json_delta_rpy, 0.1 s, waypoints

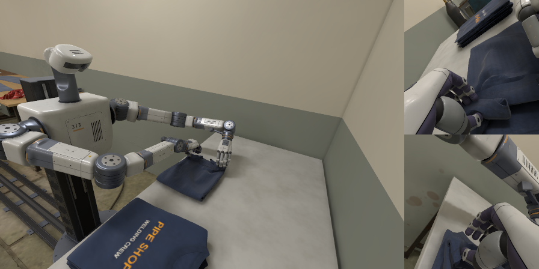R 451 383 53, 7 42 -91, 15 89 42, 21, tips 15 29 124, 21 65 125, 4 66 125, -12 65 122, -28 65 109. L 626 370 48, 4 -25 -97, -18 95 -26, 21, tips 15 -29 124, 21 -65 125, 4 -66 125, -13 -65 121, -28 -66 110. Base. Camera 857 -455 615, -35 83 -42, 90 42 8

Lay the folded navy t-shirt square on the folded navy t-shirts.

{"right": {"position": {"x": -0.1, "y": 5.1, "z": 2.9}, "rotation": {"roll": -0.2, "pitch": -0.4, "yaw": 0.0}, "grip": 0.39, "thumb": {"thumb_x": 0.0, "thumb_y": -7.8, "thumb_z": 0.6}, "index": {"index_x": 0.0, "index_y": 7.1, "index_z": -0.1}, "middle": {"middle_x": 0.0, "middle_y": 7.0, "middle_z": 0.0}, "ring": {"ring_x": 0.0, "ring_y": 7.1, "ring_z": 0.0}, "little": {"little_x": 0.5, "little_y": 9.8, "little_z": 0.0}}, "left": {"position": {"x": 0.6, "y": 4.7, "z": 2.7}, "rotation": {"roll": 0.0, "pitch": 0.0, "yaw": -0.1}, "grip": 0.39, "thumb": {"thumb_x": 0.0, "thumb_y": 8.5, "thumb_z": 0.4}, "index": {"index_x": 0.0, "index_y": -7.1, "index_z": 0.5}, "middle": {"middle_x": 0.0, "middle_y": -6.6, "middle_z": 0.5}, "ring": {"ring_x": 0.0, "ring_y": -8.2, "ring_z": 0.1}, "little": {"little_x": 0.6, "little_y": -8.8, "little_z": 0.0}}}
